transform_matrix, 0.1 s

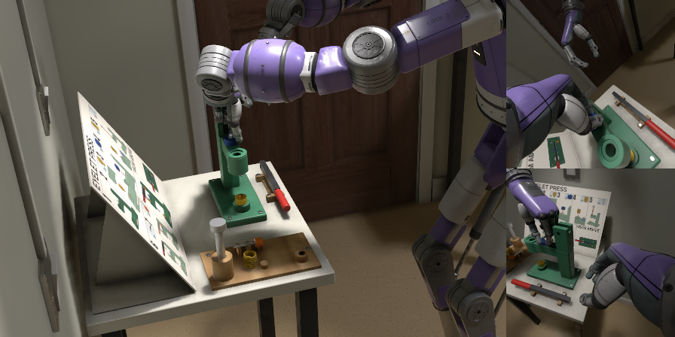R 471 -212 164, 0 47 -88, 100 0 0, 30, tips 15 25 125, 21 69 125, 4 70 125, -12 70 122. L 566 -50 165, 0 0 -100, 23 97 0, 0, tips 27 -38 122, 16 -59 124, 7 -45 63, -10 -43 56. Base. Camera 832 1398 904, -18 -86 -49, -97 24 -7
right matrix: 0.001 1.000 0.003 0.471 0.883 -0.002 0.470 -0.212 0.470 0.002 -0.883 0.164; gripper: 0.030; thumb: 0.015 0.025 0.125; index: 0.021 0.069 0.125; middle: 0.004 0.070 0.125; ring: -0.012 0.070 0.122
left matrix: -0.974 0.228 -0.001 0.566 0.228 0.974 0.000 -0.050 0.001 0.000 -1.000 0.165; gripper: 0.000; thumb: 0.027 -0.038 0.122; index: 0.016 -0.059 0.124; middle: 0.007 -0.045 0.063; ring: -0.010 -0.043 0.056
base: 0.000 0.000 0.000

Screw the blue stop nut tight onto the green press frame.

right matrix: 0.002 1.000 0.002 0.472 0.883 -0.002 0.470 -0.212 0.470 0.000 -0.883 0.163; thumb: 0.015 0.024 0.125
left matrix: -0.975 0.221 0.003 0.571 0.221 0.975 0.008 -0.048 -0.002 0.008 -1.000 0.166; thumb: 0.019 -0.048 0.118; index: 0.019 -0.043 0.118; ring: -0.010 -0.042 0.056
